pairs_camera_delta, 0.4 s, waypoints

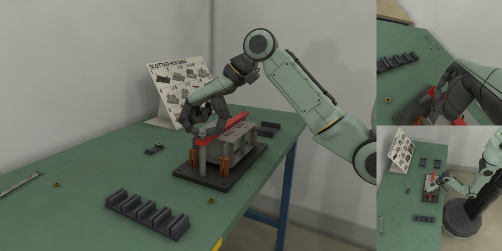R 36 25 705, -3 94 35, -97 -11 21, 7, tips 23 37 128, 24 72 131, 8 54 78, -13 50 70. Base. Camera 390, -2 -94 -33

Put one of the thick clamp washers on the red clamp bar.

position x=+0 y=+11 z=+4 rotation rx=+0.0 ry=+0.0 rz=+0.1 grip=-7 thumb thumb_x=+0 thumb_y=+3 thumb_z=-1 index index_x=+1 index_y=-3 index_z=-2 middle middle_x=+0 middle_y=+0 middle_z=+0 ring ring_x=+0 ring_y=+0 ring_z=+0 | base forward=+0 left=+0 turn_left=+0.0
